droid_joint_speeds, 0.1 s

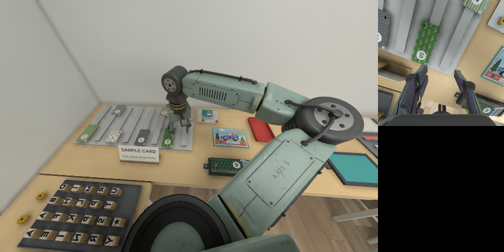R joints 72 108 -79 123 111 -90 45, 606 -46 902, -1 0 -100, 13 -99 0, 60. Torso joints 605. Base. Head -11 47. Camera 234 -15 1335, 67 -13 -73, -19 -98 0

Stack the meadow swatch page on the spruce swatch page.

[-0.55, 0.00, -0.47, -0.27, -0.22, 0.34, 1.03, 0.50, 0.004, 0.000, 0.000, 0.00, 0.00, 0.00]
